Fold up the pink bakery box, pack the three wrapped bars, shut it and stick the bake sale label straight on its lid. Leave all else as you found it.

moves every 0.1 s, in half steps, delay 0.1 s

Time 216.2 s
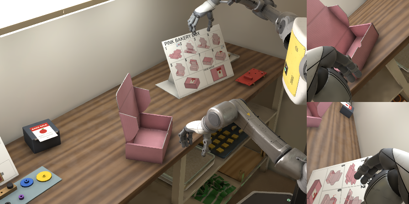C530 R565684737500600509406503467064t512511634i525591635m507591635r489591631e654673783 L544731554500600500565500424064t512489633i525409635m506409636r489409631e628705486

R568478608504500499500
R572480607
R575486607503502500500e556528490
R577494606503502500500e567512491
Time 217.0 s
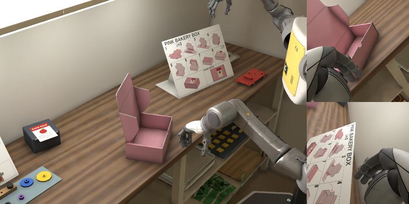C530 R594679782498599511406502467064t512511634i525591635m507591635r489591631e682686779 L544731554500600500565500424064t512489633i525409635m506409636r489409631e628705486

R571542600504492502500e549514483
R564562595504488502500e549510483
R555576588503484500500
R543594577503478500500
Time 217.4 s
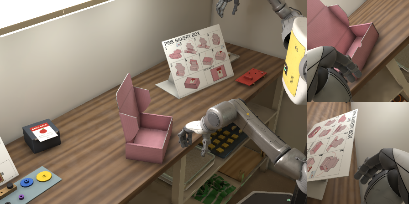C530 R608687804495599513408500461064t512511634i525591635m507591635r489591631e693688776 L543731554500600500565500424064t512489633i525409635m506409636r489409631e627705486

R529606568504470502500
R514616557504464502500
R502618547503462500500
R492612536503462500500
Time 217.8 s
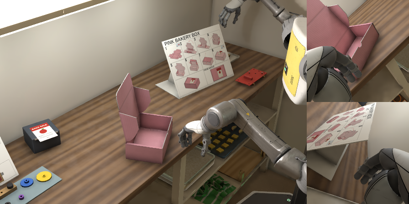C530 R614709819491599513418500443064t512511634i525591635m507591635r489591631e693694774 L543731554500600500565500424064t512489633i525409635m506409636r489409631e627705486

R486602526501464501500
R484584518501468501500
R485564513503476500500
R493534507503486500500
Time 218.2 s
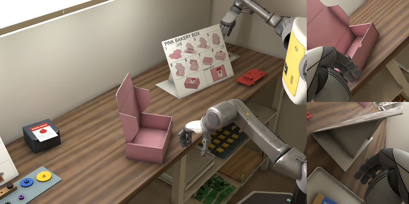C530 R611731825487599510436499423064t512511634i525591635m507591635r489591631e683697776 L543731554500600500565500424064t512489633i525409635m506409636r489409631e627705486

R500510500
hold
hold
hold
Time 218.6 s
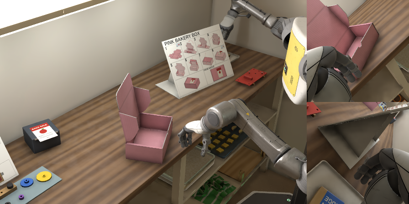C530 R610736827486599510441500419064t512511634i525591635m507591635r489591631e680698776 L543731554500600500565500424064t512489633i525409635m506409636r489409631e628705486

hold
R500496497
R499496496
hold
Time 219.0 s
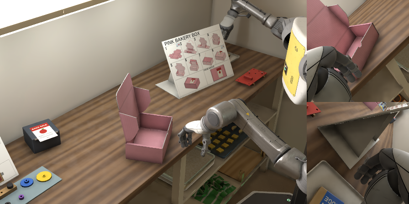C530 R610736826486599510441500419064t512511634i525591635m507591635r489591631e680698776 L543731554500600500565500424064t512489633i525409635m506409636r489409631e627705486

hold
hold
R503524503500498500500
R504550507
R505566509501498501500
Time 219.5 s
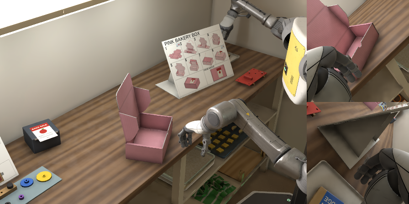C530 R610737827486598510441500419064t512511634i525591635m507591635r489591631e679698776 L543731554500600500565500424064t512489633i525409635m506409636r489409631e627705486

R505568509501496501500
R505562506
R503550503
R501538499
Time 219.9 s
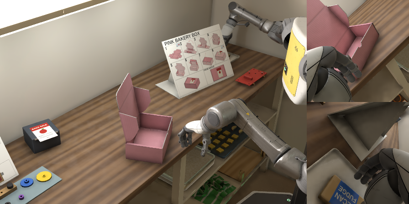C530 R610752829485598510443500418064t512511634i525591635m507591635r489591631e675703775 L543731554500600500565500424064t512489633i525409635m506409636r489409631e628705486

R501530499
R501514499
hold
R503500497
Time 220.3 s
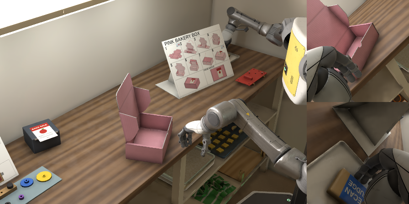C530 R610759829485598510443500418064t512511634i525591635m507591635r489591631e674705774 L543731554500600500565500424064t512489633i525409635m506409636r489409631e628705486

Ri500499500
Rt500501500i500498500m500498500r500498500
Rt501504500i500495500m500495500r500495500
Ri500495500m500495500
Rt501504500i500495500m500495500r500495500
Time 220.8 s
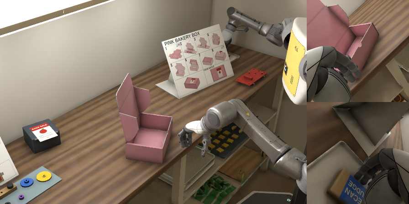C530 R610759829485598510443500418060t512513634i525589635m507588636r489588631e674705774 L543731554500600500565500424064t512489633i525409635m506409636r489409631e628705486

Rt501504500i500495500m500495500r500495500
Rt501504500i500495500m500495500r500495500
Rt501504500i500495500m500495500r500495500
Rt500499500i500495500m500499500r500495500
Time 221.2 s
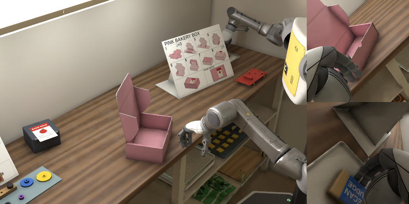C530 R610759829485598510443500418051t513517634i524586635m507583636r489582631e674705774 L543731554500600500565500424064t512489633i525409635m506409636r489409631e628705486

Ri500495500r500495500
Ri500495500r500501500
Ri500495500
Ri500495500r500502500
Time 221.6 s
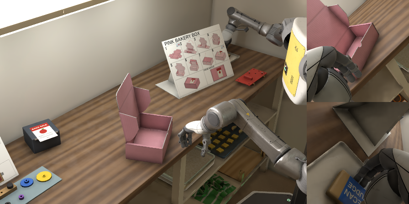C530 R610759829485598510443500418051t513515634i524582635m507582636r489580631e674705774 L543731554500600500565500424064t512489633i525409635m506409636r489409631e628705486

Rt500503500i500499500m500499500
Rt501507499i500498499m500498499r500499500
Rt501511499i500496499m500497499
Rt501510499
Rt500509499i500494499m500496499r500499500
Rt500508499
Rt500508499
Rt500508499i500494500r500498500
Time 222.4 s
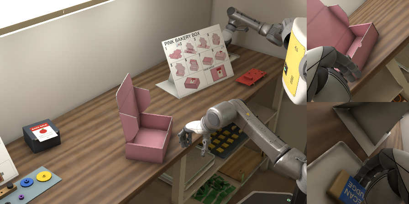C530 R610759829485598510443500418048t513517634i525581635m507581635r489580631e674705774 L543731554500600500565500424064t512489633i525409635m506409636r489409631e628705486

Rt500508499e485520492
R503498500t500509499i500495500e465540483
Rt500509499e452548479
Rt500509499e445544477
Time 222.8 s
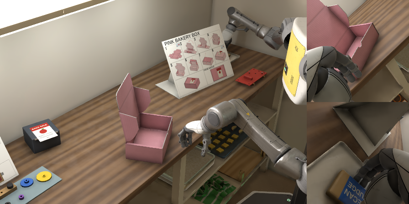C530 R611759829485598510443499418048t513517634i525581635m507581635r489580631e671709772 L543731554500600500565500424064t512489633i525409635m506409636r489409631e628705486

Rt500509499e440538478
Rt500509499e455524486
Rt500509499
Rt500509499
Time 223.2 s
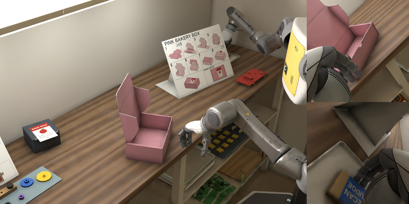C530 R610759829485598510443499418048t513517634i525580635m507580635r489579631e661717768 L543731554500600500565500424064t512489633i525409635m506409636r489409631e628705486

Rt500509499
Rt500509499
R500494497t500509499
R501472499t500509499e515490508
R501440499500502500500t500509499e537472518
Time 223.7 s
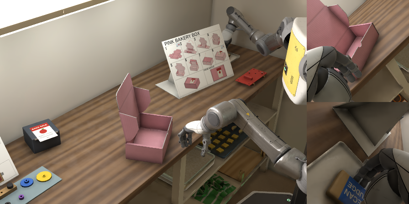C530 R610758829485598510443500418048t513517634i525580635m507580635r489579631e660717768 L543731554500600500565500424064t512489633i525409635m506409636r489409631e628705486

R503404500501504501500t500509499e555448528
R504384496501506501500t500509499e570426533
R512374486500516500500t500509499e575436524
R518374475497530500500t500509499e563464508
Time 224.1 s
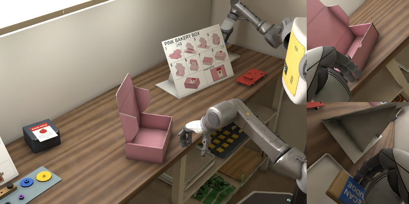C530 R611738829486598512440501420048t513517634i525580635m507580635r489579631e671707773 L543731554500600500565500424064t512489633i525409635m506409636r489409631e628705486

R519374464497538500500t500509499m500498500
R516376458497540500500t500509499
R511380450499540499500t500509499
R500382441499538499500t500509499m500497499
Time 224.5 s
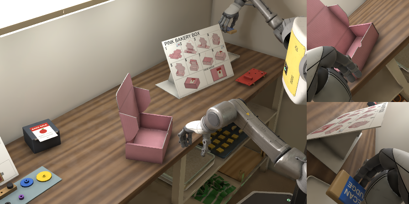C530 R614713822491599514421501439048t513517634i525580635m507581636r489579631e683702774 L543731554500600500565500424064t512489633i525409635m506409636r489409631e628705486

R487390431496534498500t500509499i499495499
R471400423496528498500t500509499
R459412416496522498500t500509499
R450426408496516498500t500509499
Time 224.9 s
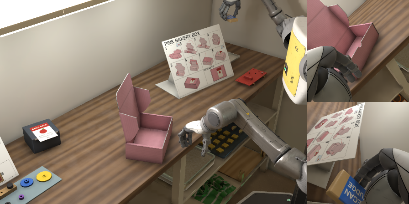C530 R610691807496599514409502459048t513517634i524580635m507581635r489579631e686698775 L543731554500600500565500424064t512489633i525409635m506409636r489409631e627705486

R441440402497512500500t500509499
R436456399497508500500t500509499r500498499
R430470396497504500500t500509499
R429480394496502498500t500509499r500499500
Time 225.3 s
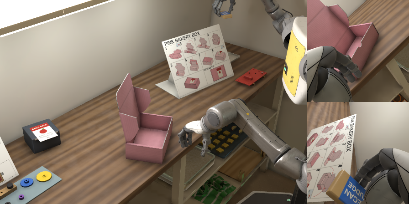C530 R597680787499599513406503467048t513517634i524580635m507581635r489579631e681691778 L543731554500600500565500424064t512489633i525409635m506409636r489409631e627705486

R429490394t500509499
R429498394496500501500t499509499
R429504392t499509499
R432510392497498500500t499509499
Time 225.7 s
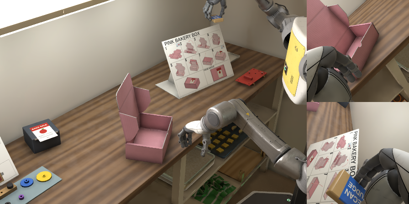C530 R582679765501599512406505467048t513517634i524580635m507581635r489579631e673683781 L543731554500600500565500424064t512489633i525409635m506409636r489409631e628705486

R435514392t499509499
R436518390496500501500t499509499
R436522388t499509499
R439524391496500501500t499509499e436408498
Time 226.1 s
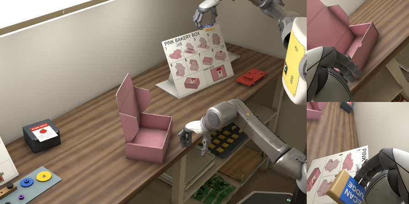C530 R568683742503599511406506467048t513517634i524580635m507581635r489579631e663669784 L543731554500600500565500424064t512489633i525409635m506409636r489409631e628705486

R448522404t499509499e430434494
R455520414496502504500t499509499e413506493
R456522416496502504500t499509499e390564489
R451528404496502501500t499509499e367584475
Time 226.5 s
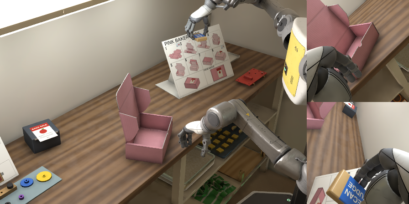C530 R557688722503600509405506468048t513517634i524580635m507581635r489579631e647656783 L543731554500600500565500424064t512489633i525409635m506409636r489409631e628705486

R449532393497502500500t499509499e356582457
R448534385499502501500t499509499
R452534384499504501500t499509499
R458536387497506500500t499509499
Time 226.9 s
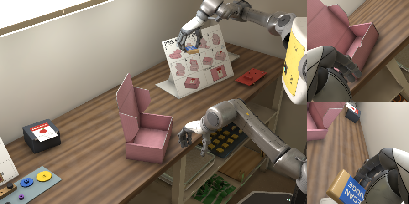C530 R546696699504600508405506470048t513517634i524580635m507581635r489579631e618673774 L543731554500600500565500424064t512489633i525409635m506409636r489409631e628705486

R461538387497506500500t499509499
R459540389497506500500t499509499
R462540389497506500500t499509499
R465542389497506500500t499509499
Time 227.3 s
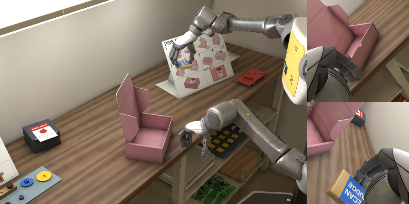C530 R537704675506600506404507474048t513517634i524580635m507581635r489579631e595684757 L543731554500600500565500424064t512489633i525409635m506409636r489409631e628705486

R466542388499508501500t499509499
R468544389499508501500t499509499
R469544388497508500500t499509499
R470546389497508500500t499509499
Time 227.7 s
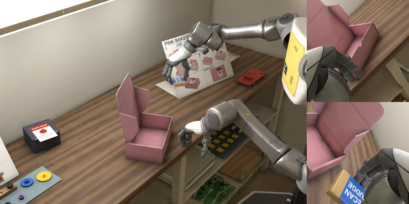C530 R529714650507600505402508479048t513517634i524580635m507581635r489579631e580691736 L543731554500600500565500424064t512489633i525409635m506409636r489409631e628705486

R473546390497508500500t499509499
R474546391496506501500t499509499
R476546393496506501500t499509499e477516402
R480544400497504500500t499509499
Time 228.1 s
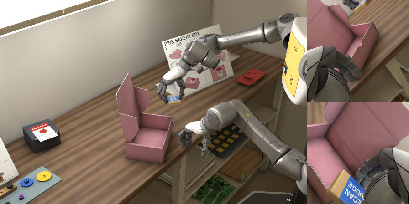C530 R524724626508600504402508484048t513517634i524580635m507581635r489579631e572697713 L543731554500600500565500424064t512489633i525409635m506409636r489409631e628705486

R483538413496502498500t499509499
R487532431t499509499m499498500
R491524454496502501500t499509499
R495512480t498509499
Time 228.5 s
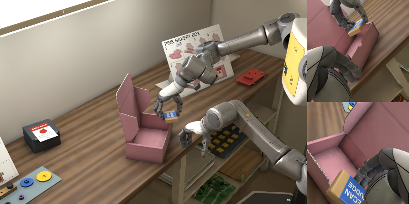C530 R520731608509600503401509485048t513517634i524580635m506581636r489579631e569698695 L543731553500600500565500424064t512489633i525409635m506409636r489409631e628705486

Rt498509499
R500498506t498509499
Rt498509499
Rt498509499
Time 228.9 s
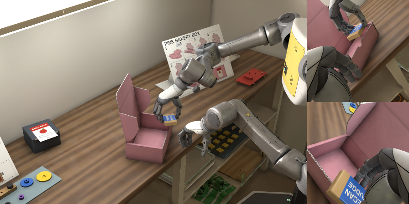C530 R520732606508600502401509486048t513517634i524580635m506581636r489579631e569699692 L543731554500600500565500424064t512489633i525409635m506409636r489409631e628705486

Rt498509499
R503498506t498509499r500499500
Rt498509499
R503498506t498509499
Rt498509499m501497499
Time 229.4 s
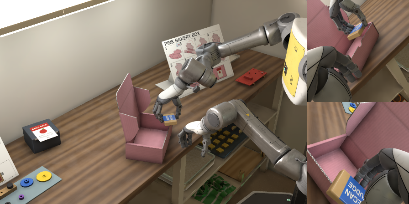C530 R520732607508600501401508486048t513517634i524580635m506581636r489578631e569700693 L543731554500600500565500424064t512489633i525409635m506409636r489409631e628705486

Rt498509499
R501498501t498509499
R482500495506510503500t498509499
R458504487514524506500t498509499
R446508479518532508500t498509499r500499499
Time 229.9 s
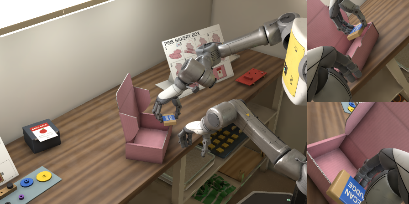C530 R518733606508600503401508489048t513517634i524580635m507581635r489578631e569699691 L543731554500600500565500424064t512489633i525409635m506409636r489409631e628705486

R443512479517534509500t498509499
R446530482515532508500t498509499e502478412
R453552486514528509500t497509499e510490413
R471568491510518508500t497509499e518510433
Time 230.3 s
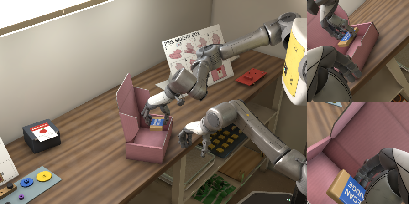C530 R506737602505599514401504513048t513517634i524580635m507581635r489578631e568694673 L543731553500600500565500424064t512489633i525409635m506409636r489409631e628705486

R490574498t497509499r500501500e520526463
R500568503t497509499e516528482
R503554503t497509499e509516489
R504540502t498509499r500500501e503504492
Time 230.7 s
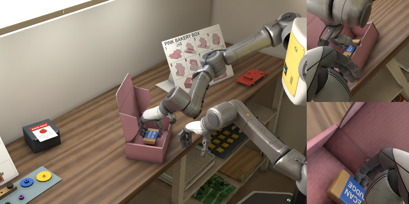C530 R501752601504598518402500521048t513517634i524580635m507581635r489579630e571698664 L543731554500600500565500424064t512489633i525409635m506409636r489409631e628705486

R504530502t498509499e502500493
R503516503t498509499e502500493
Rt498509499r500499500e502500493
R503500503t498509499m499498500
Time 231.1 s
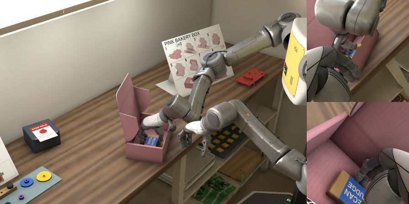C530 R502759601503598518402500521048t513517634i524580635m507580635r489579631e572698664 L543731554500600500565500424064t512489633i525409635m506409636r489409631e628705486

Rt498509499
Rt498508499i500496500
Rt499503500i500498500m500499500
Rt500499500i500501500m501500500r500501500
Rm501501500
Rr500502500
Rt500499500i500502500m500502500
Rt500498500i500503500m500503500r500503500
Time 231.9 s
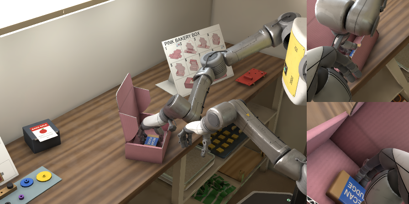C530 R501759601503598517402499521051t513515634i524581635m507582636r489580631e572698664 L543731554500600500565500424064t512489633i525409635m506409636r489409631e628705486

Rt499494500i500509500m500507500r500507500
Ri501511500m500508500r500510500
Rt500498500i501512500
Ri501509500
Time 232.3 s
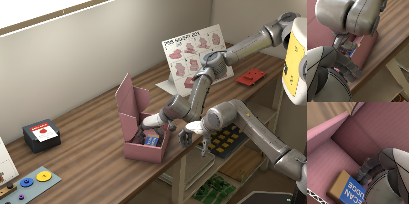C530 R502759601503598517402499521064t512509634i524589635m507589636r489589631e572698664 L543731554500600500565500424064t512489633i525409635m506409636r489409631e628705486

Rm499501500
Rt500501500
hold
Ri500500501
